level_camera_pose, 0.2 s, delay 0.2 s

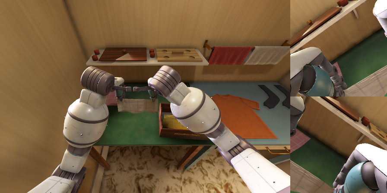R 42 450 432, 0 100 7, -1 -7 100, 0, tips 17 48 153, 26 62 154, 6 64 154. L -136 449 434, 0 100 7, -1 7 -100, 0, tips 22 -50 154, 33 -63 155, 6 -60 154. Base. Head 0 46. Camera 682, 0 72 70, 100 0 0
R511612358500600507499493600000t500500500i500500500m500500500 L466612358500600507499507400000t500500500i500500500m500500500 B500500500 E500500

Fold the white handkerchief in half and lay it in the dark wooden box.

R518606356501600509499491600000t507528489i503481493m501492496 L473606357500600509498509400000t503472488i495519491m501508496
